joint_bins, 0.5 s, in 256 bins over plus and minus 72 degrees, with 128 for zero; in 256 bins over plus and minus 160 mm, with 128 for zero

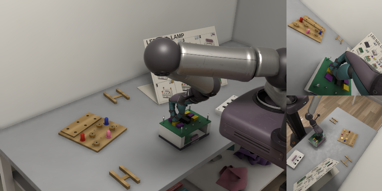R joints -54 83 -50 131 -16 -57 70, 437 -3 94, 7 -4 -100, 100 -4 8, 0, tips 16 44 123, 24 51 126, 6 49 125, -10 43 56, -22 42 51. Torso joints 812. Base. Camera -357 961 891, 62 -61 -49, -69 -73 3

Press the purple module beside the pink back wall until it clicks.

131 127 127 122 124 133 129 0 128 128 128 128 128 128 128 128 128 128 128 128 128 128 128 129 128 128 128
